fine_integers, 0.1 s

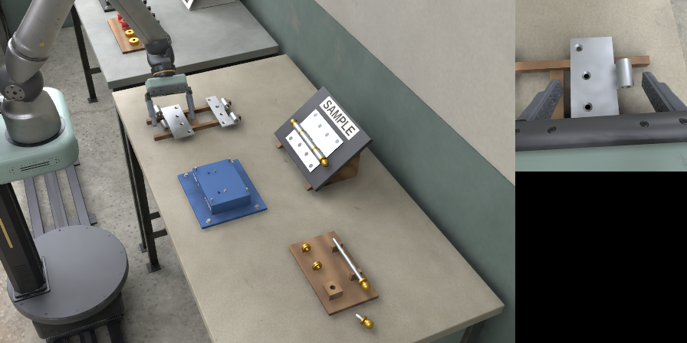R 412 -129 27, -6 -68 -73, -100 -1 9, 101. Base. Camera 125 -1442 1037, 28 68 -68, 92 -38 1
41174,-12925,2724,17925,-17170,6208,10100,0,0,0

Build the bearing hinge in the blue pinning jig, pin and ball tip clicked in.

41147,-12911,2728,17928,-17170,6208,6181,0,0,0
